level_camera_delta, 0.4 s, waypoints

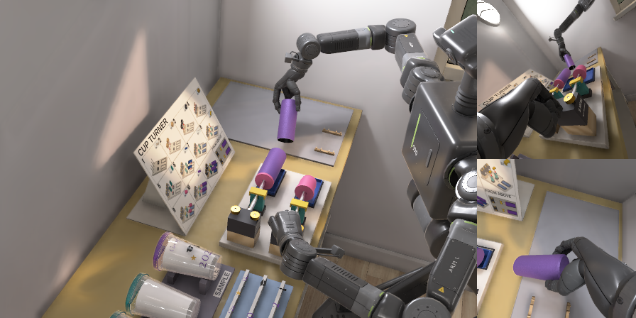R 234 1103 1637, 22 84 -50, -75 47 46, 50, tips 15 13 124, 24 79 125, 6 77 125, -10 42 56, -22 42 51. L 190 1110 1066, -4 85 53, 9 53 -84, 0, tips 21 -44 80, 18 -45 124, 6 -43 75, -10 -40 67, -22 -39 60. Base. Camera 2029, 3 63 77, 100 -6 0

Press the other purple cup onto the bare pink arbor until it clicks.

R548509408463513499485t506544486i497476495m500479493r500501500l501499501 L501506501499500500500t500499500i499498501m500500501r500500501l500500501 B500500500
